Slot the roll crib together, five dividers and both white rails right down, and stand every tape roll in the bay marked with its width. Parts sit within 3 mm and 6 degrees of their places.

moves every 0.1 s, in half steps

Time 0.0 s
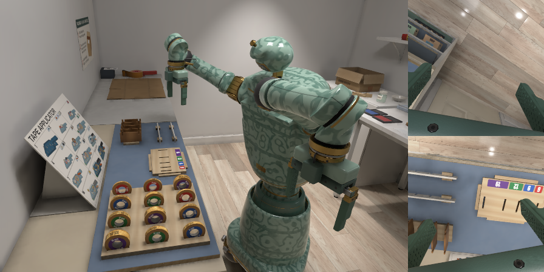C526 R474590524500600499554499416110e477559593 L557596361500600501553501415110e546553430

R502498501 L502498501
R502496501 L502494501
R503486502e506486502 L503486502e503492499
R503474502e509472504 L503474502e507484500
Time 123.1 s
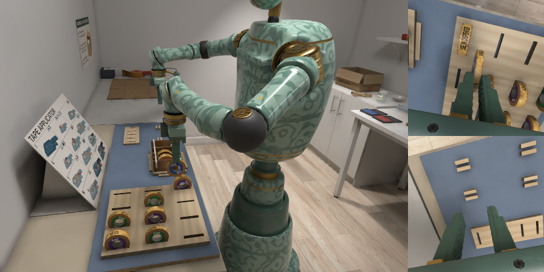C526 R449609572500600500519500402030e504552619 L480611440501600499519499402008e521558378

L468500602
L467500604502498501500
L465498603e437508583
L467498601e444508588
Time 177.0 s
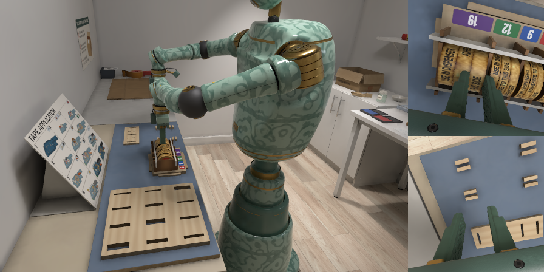C526 R449609572500600500519500402030e504552619 L463628502501600500519500402018e494563437

L501498498500500500504
L500500500
L501496498500500500527
L507476493
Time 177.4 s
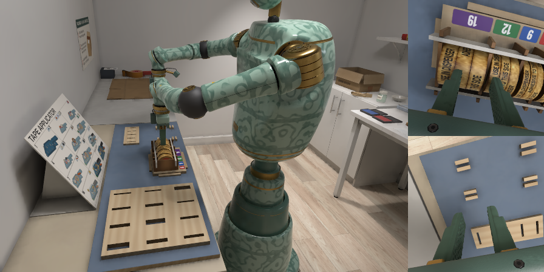C526 R449609572500600500519500402030e504552619 L463628502501600500519500402036e494563437

L517454483
L532444464
L548440445
L554438436
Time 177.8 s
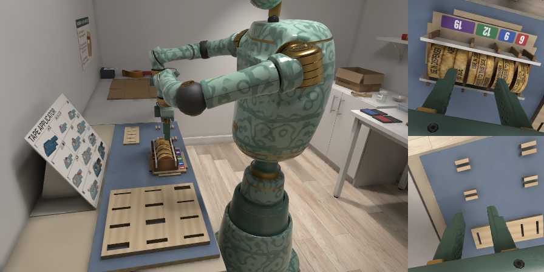C526 R449609572500600500519500402030e504552619 L469617495500600500519500402050e492557426

L557438435501498498500
L556438437
L556438437
L554440440
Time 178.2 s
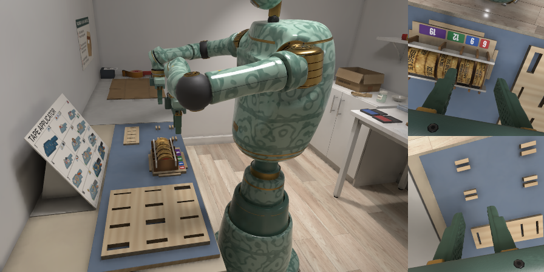C526 R449609572500600500519500402030e504552619 L480604481500600501520501402050e495546409

L552444443e522458440
L540458457
L525472471
L512488486
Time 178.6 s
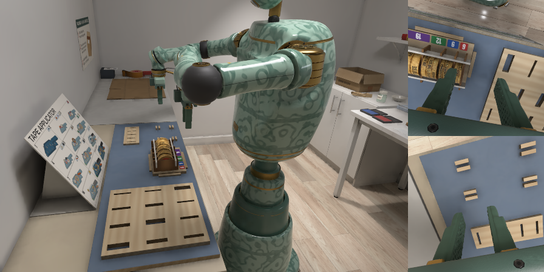C526 R450609572500600500519500402030e504552619 L489595471500600501520501402050e499539399

hold
hold
L500498500
hold
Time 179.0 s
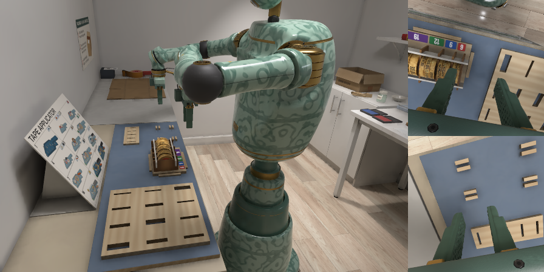C526 R449609572500600500519500402030e504552619 L489595471500600500520500402050e499539399

hold
hold
hold
hold
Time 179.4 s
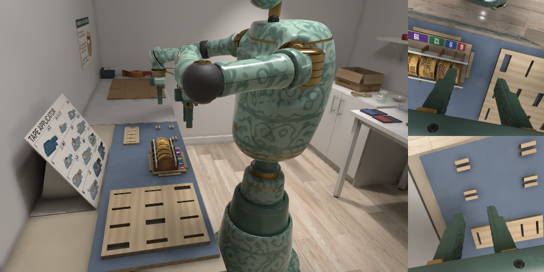C526 R449609572500600500519500402030e504552619 L489595471500600500520500402050e499539399

done
